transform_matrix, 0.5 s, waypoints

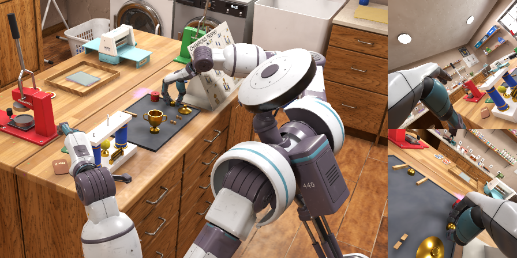R 775 -346 26, 0 0 -100, 99 17 0, 17, tips 21 36 153, 34 74 155, 9 72 155. L 565 431 222, 69 -31 -66, -60 28 -75, 119, tips 21 14 152, 30 -130 154, 6 -130 154. Base. Camera -403 1302 1081, 47 -73 -51, -81 -58 8
right matrix: -0.169 0.986 0.000 0.775 0.986 0.169 -0.003 -0.346 -0.003 0.000 -1.000 0.026; gripper: 0.017; thumb: 0.021 0.036 0.153; index: 0.034 0.074 0.155; middle: 0.009 0.072 0.155
left matrix: -0.415 -0.596 0.687 0.565 -0.910 0.275 -0.310 0.431 -0.004 -0.754 -0.657 0.222; gripper: 0.119; thumb: 0.021 0.014 0.152; index: 0.030 -0.130 0.154; middle: 0.006 -0.130 0.154
base: 0.000 0.000 0.000

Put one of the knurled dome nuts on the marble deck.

right matrix: -0.160 0.987 0.006 0.771 0.987 0.160 -0.008 -0.325 -0.009 0.004 -1.000 0.084; gripper: 0.001; thumb: 0.023 0.056 0.148; index: 0.032 0.064 0.152; middle: 0.008 0.062 0.151
left matrix: -0.415 -0.599 0.685 0.565 -0.910 0.278 -0.308 0.430 -0.006 -0.751 -0.660 0.223
